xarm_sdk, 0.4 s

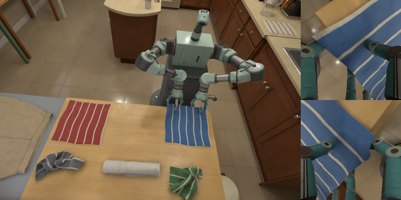R 455 -100 862, 53 0 -85, -85 0 -53, 60, tips 0 -39 147, 32 19 147, -32 19 147. L 456 81 862, 53 0 -85, 85 0 53, 64, tips 0 36 146, 36 -21 148, -37 -20 148. Base. Camera 1107 -300 1848, -58 2 -82, -7 99 7
right.set_servo_cartesian([454.6, -99.7, 862.4, -148.2, 0.1, -90.0])
right.set_gripper_position(357)
right.move_thumb(0.0, -39.1, 146.7)
right.move_index(32.3, 18.7, 146.8)
right.move_middle(-32.1, 18.7, 147.0)
left.set_servo_cartesian([455.8, 81.2, 862.3, 148.0, -0.1, 90.1])
left.set_gripper_position(383)
left.move_thumb(0.0, 36.4, 146.4)
left.move_index(36.3, -20.8, 147.7)
left.move_middle(-36.6, -20.3, 147.7)
base.move(0.0, 0.0, 0.0)

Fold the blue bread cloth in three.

right.set_servo_cartesian([451.6, -99.3, 867.9, -148.2, 0.0, -90.0])
right.set_gripper_position(267)
right.move_thumb(0.0, -31.0, 146.7)
right.move_index(25.4, 14.4, 146.8)
right.move_middle(-25.5, 14.6, 147.0)
left.set_servo_cartesian([452.7, 81.2, 868.3, 147.9, -0.1, 90.1])
left.set_gripper_position(0)
left.move_thumb(0.0, 10.2, 138.1)
left.move_index(0.6, 0.0, 132.9)
left.move_middle(-0.2, 0.0, 132.8)
base.move(0.0, -0.1, 0.0)
